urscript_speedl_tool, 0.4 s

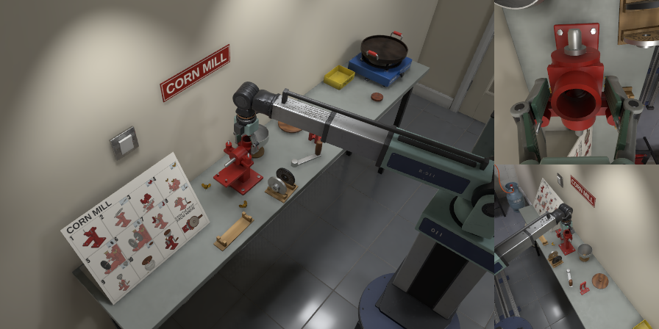R -6 1089 1098, -1 100 1, 74 1 -67, 66. Base. Camera 1275, 0 74 68, 100 0 0

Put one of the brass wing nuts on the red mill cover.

speedl(in_tool([-0.016, 0.010, -0.084, 0.00, 0.00, -0.15]), a=5)
rq_move(89)
set_base([0.000, 0.000, 0.000])
